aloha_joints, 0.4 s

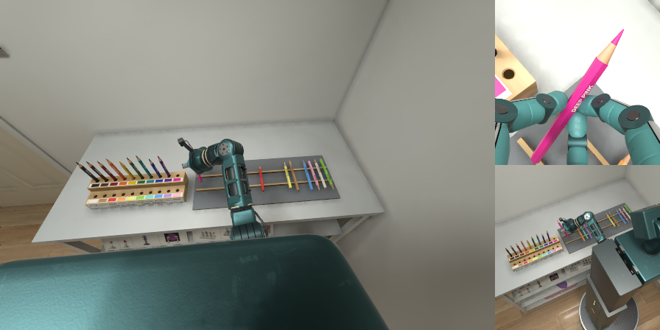R joints -97 35 82 55 -88 73, -127 571 124, -35 56 -75, 90 41 -12, 8, tips 0 -19 152, 7 4 153, -8 4 153. Torso joints 569. Base. Head 85 52. Camera 36 75 717, 5 61 -79, 100 -9 0
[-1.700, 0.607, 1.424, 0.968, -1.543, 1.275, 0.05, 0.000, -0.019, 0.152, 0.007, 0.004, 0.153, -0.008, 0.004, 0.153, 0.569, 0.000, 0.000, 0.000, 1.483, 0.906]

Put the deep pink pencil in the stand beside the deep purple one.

[-1.706, 0.383, 1.599, 1.264, -1.310, 0.719, 0.00, 0.000, -0.015, 0.150, 0.005, 0.003, 0.151, -0.005, 0.003, 0.152, 0.569, 0.000, 0.000, 0.000, 1.481, 0.907]
